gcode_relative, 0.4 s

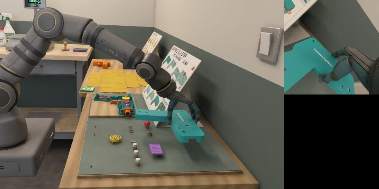R 625 -38 104, 8 0 -100, 100 2 8, 71, tips 13 0 105, 20 84 106, 6 83 105. Base. Camera 402 -820 442, 11 95 -30, 99 -10 5

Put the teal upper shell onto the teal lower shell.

G91 G1 X-99.3 Y17.4 Z-1.6 A0.0 B0.0 C0.0 S56.1
M100 (thumb) -1.7 0.0 -1.1
M100 (index) 0.7 -1.0 -0.5
M100 (middle) 0.1 -1.8 -0.8
